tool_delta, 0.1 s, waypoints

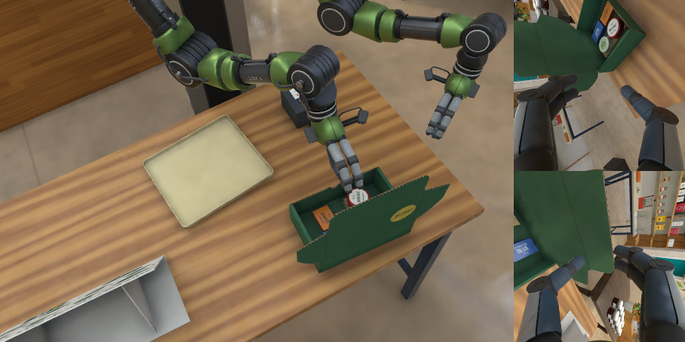R 102 822 478, 31 54 -78, 12 -84 -53, 42, tips 0 -30 145, 12 29 146, -12 29 147. L 333 930 671, -45 60 -66, 29 80 52, 62, tips 0 40 146, 12 -39 147, -12 -39 147. Base. Camera 1141, -9 84 53, 99 10 0

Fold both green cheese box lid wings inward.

R487521531500501492501t500500500i500500500m500500500 L491489522527495462499t500500500i500500500m500500500 B500500500
